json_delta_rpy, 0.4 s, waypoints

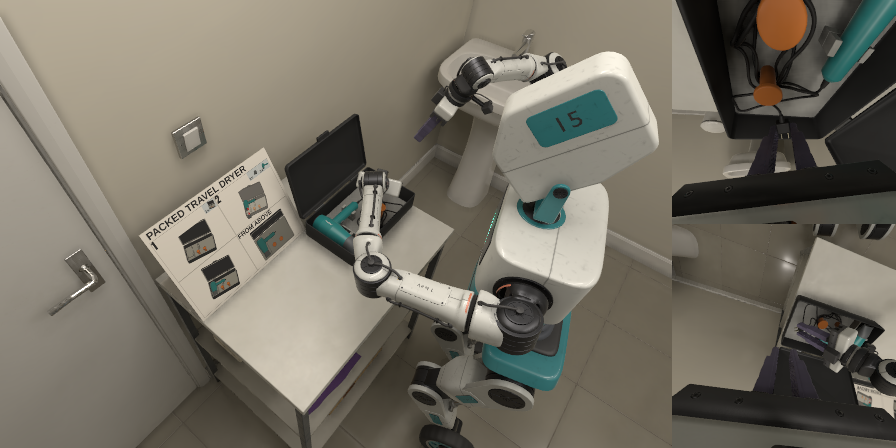R 413 -284 279, 41 -3 -91, 7 100 0, 20. L 486 -231 71, 7 -68 -73, 99 11 0, 23. Base. Camera 220 748 1106, 26 -57 -78, -90 -43 2

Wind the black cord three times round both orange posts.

{"right": {"position": {"x": 36.3, "y": 28.4, "z": 20.0}, "rotation": {"roll": -0.1, "pitch": -1.4, "yaw": -3.2}}, "left": {"position": {"x": -7.9, "y": 7.3, "z": -30.0}, "rotation": {"roll": 0.3, "pitch": 0.1, "yaw": -0.1}, "grip": 0.00}}
